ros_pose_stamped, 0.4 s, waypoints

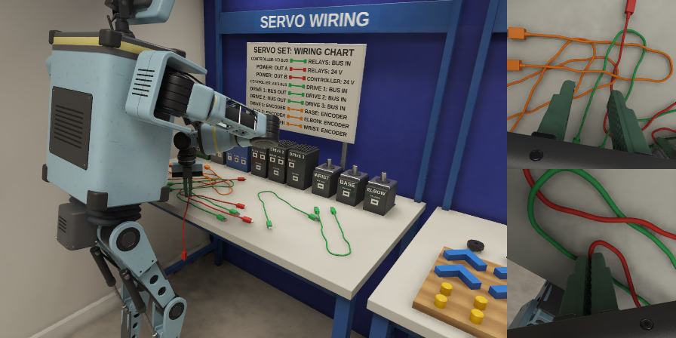R 214 -49 32, -5 -5 -100, 78 -63 -1, 3. L 393 67 194, 27 -14 -95, -47 -88 0, 34. Base. Camera -543 -988 566, 73 60 -34, 64 -77 2
right_pose: {position: {x: 0.2140, y: -0.0491, z: 0.0323}, orientation: {x: 0.901, y: 0.432, z: -0.033, w: 0.011}}
right_gripper: {position: 0.0033}
left_pose: {position: {x: 0.3931, y: 0.0668, z: 0.1943}, orientation: {x: 0.959, y: -0.241, z: 0.148, w: 0.037}}
left_gripper: {position: 0.0337}
base: {forward: 0.0000, left: 0.0000, turn_left: 0.000}

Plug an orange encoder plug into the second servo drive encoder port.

right_pose: {position: {x: 0.2151, y: -0.0462, z: 0.0231}, orientation: {x: 0.898, y: 0.440, z: -0.028, w: 0.010}}
right_gripper: {position: 0.0000}
left_pose: {position: {x: 0.3932, y: 0.0665, z: 0.1943}, orientation: {x: 0.959, y: -0.241, z: 0.148, w: 0.037}}
base: {forward: -0.0002, left: -0.0001, turn_left: 0.000}
